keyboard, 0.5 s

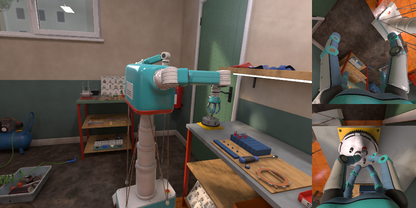R 461 365 1252, -1 100 -1, 85 0 -53, 24, tips 0 -18 123, 18 0 123, 0 19 123, -18 0 123. L 89 152 1602, 0 100 0, 36 0 -93, 126, tips 0 73 123, 73 0 123, 0 -73 123, -73 0 123. Base. Camera 482, 1 24 97, 100 -3 0

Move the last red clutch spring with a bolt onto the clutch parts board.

R> a2 f28 w14
